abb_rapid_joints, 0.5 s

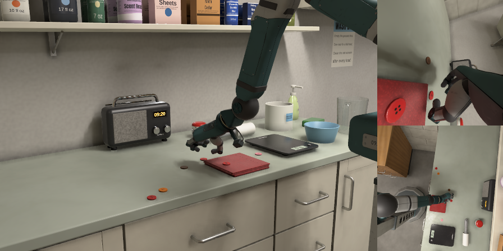R joints 78 47 115 -35 -45, 165 -573 31, -34 -46 -82, 72 -69 8, 21, tips 17 22 107, 17 73 107, 6 44 74. Torso joints 723. Camera 819 350 371, -53 -82 -22, -84 54 -2
MoveAbsJ [78.3,47.5,114.9,-34.9,-45.3], vmax, fine, tool0;
g_MoveTo 21.4;
Set_thumb [16.6,21.8,106.7];
Set_index [16.7,72.6,107.3];
Set_middle [6.4,43.8,74.3];
Set_torso [723.0];

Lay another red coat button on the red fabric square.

MoveAbsJ [78.1,49.2,113.5,-35.0,-54.1], vmax, fine, tool0;
g_MoveTo 21.2;
Set_thumb [16.7,22.1,107.4];
Set_index [16.7,72.7,107.3];
Set_middle [6.4,43.8,74.4];
